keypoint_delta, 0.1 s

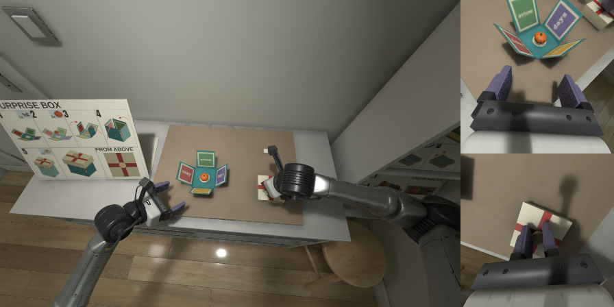R 139 590 215, -16 95 29, 88 0 47, 20. L -190 593 176, 64 53 56, 66 0 -75, 83. Base. Head -4 60. Camera 661, 0 87 49, 100 0 0

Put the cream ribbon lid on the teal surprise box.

R495468505516500507481500489 L500500500 B500500500 E501500
